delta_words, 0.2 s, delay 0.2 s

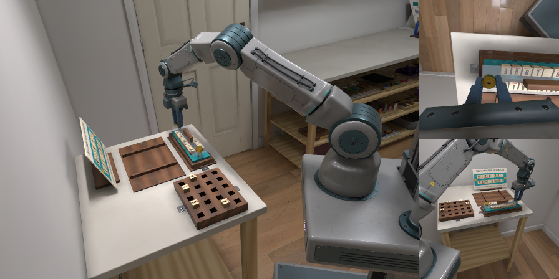R -171 544 1069, -1 100 -1, 54 0 -84, 24. Base. Camera 615, -4 51 86, 100 8 0

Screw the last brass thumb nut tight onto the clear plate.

R right 1 down 1 tipnear 1 cw 49 tipright 1 close 24 B500500500
